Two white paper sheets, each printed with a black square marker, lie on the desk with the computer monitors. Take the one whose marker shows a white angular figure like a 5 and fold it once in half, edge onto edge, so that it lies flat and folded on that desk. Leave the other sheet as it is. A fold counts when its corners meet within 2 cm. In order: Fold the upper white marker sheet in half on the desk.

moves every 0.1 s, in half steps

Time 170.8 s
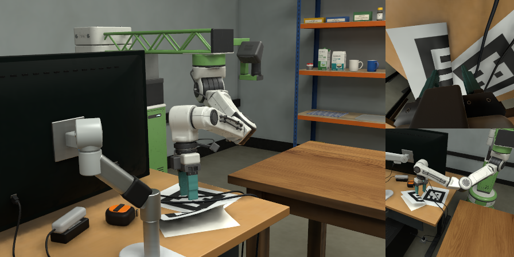C511 R495611560503600492457509590056e537574631

R514480502512426508500e490480492
R520496503504418504500e504500500
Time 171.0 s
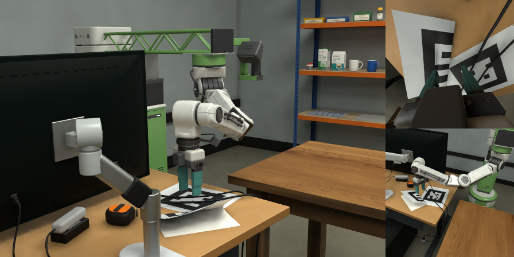C511 R496609560501600498435502576056e536572630

R520500501502416502500e508500502
R520500501502416502500e510496500
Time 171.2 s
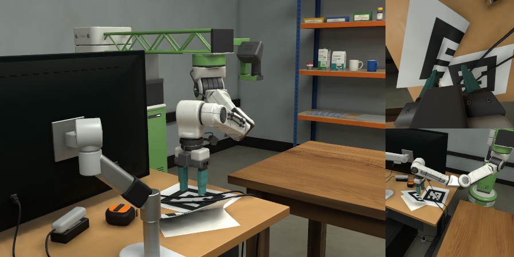C511 R498609560501600499415501552056e537572630

R518498503502416502500e510500502
R520502503502416500500e514498504
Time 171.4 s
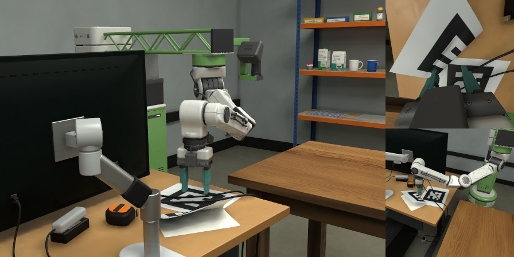C511 R500609560500600500403500524056e538572631

R522506501500418500500e516500504
R520506499500432500500e512502504
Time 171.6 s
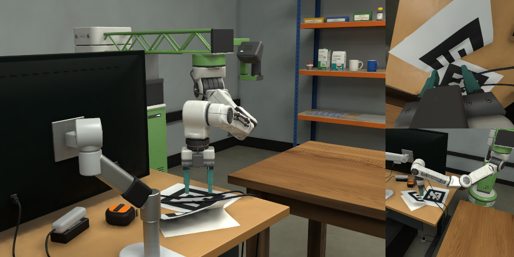C511 R503609560500600500400500493056e540571631

R514508500500452500500
R508508500500472500500
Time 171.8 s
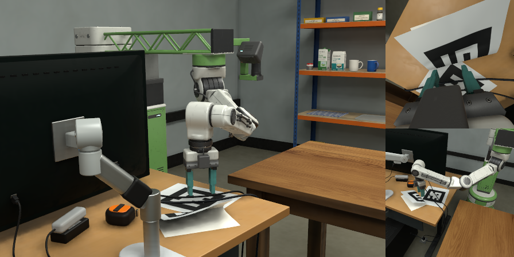C511 R504610560500600500403500474056e540572631

R504508500500488500500
hold
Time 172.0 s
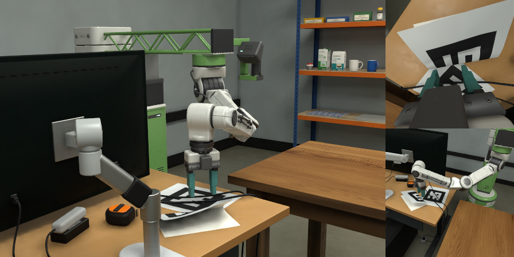C511 R505611560500600500405500469056e540573632

R500500500500500500500
hold
hold
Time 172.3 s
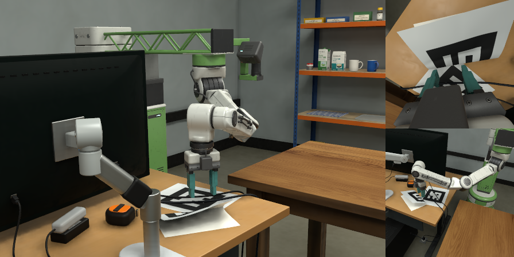C511 R505612560500600500405500469056e540573632

R498524502500498500538
R498548506500494500500
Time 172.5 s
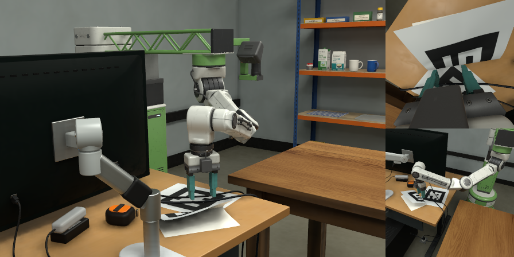C511 R504615560500600501405500468056e540574632

R498554504
R500544502
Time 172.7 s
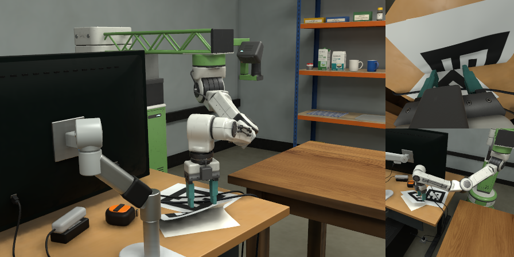C511 R504620561500600501406500466065e540578633

R500536500
R500528500
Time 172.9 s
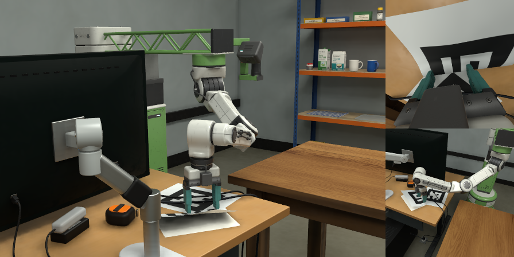C511 R504624561500600501406500466083e540580634

R500518500
R500512500
